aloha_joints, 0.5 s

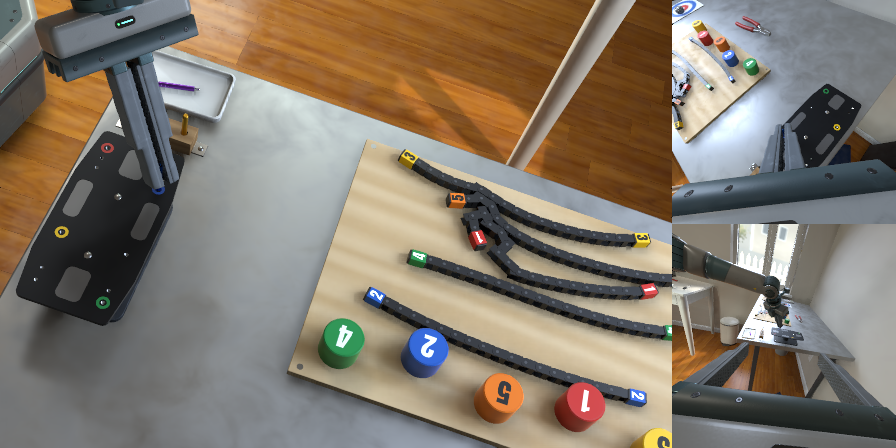R joints 26 22 -16 135 -133 72 -5, 597 -64 242, 65 70 -30, 75 -65 12, 128. L joints 78 28 -82 61 -130 64 56, 903 296 80, 55 16 -82, 27 -96 -1, 4. Torso joints 690. Camera 1411 152 839, -45 32 -83, 31 93 19
[1.354, 0.481, -1.440, 1.061, -2.260, 1.125, 0.983, 0.03, 0.450, 0.384, -0.281, 2.357, -2.330, 1.265, -0.080, 1.00, 0.690]

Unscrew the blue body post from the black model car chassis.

[1.377, 0.301, -1.441, 0.829, -2.358, 1.332, 1.357, 0.00, 0.448, 0.385, -0.280, 2.359, -2.330, 1.265, -0.079, 1.00, 0.691]
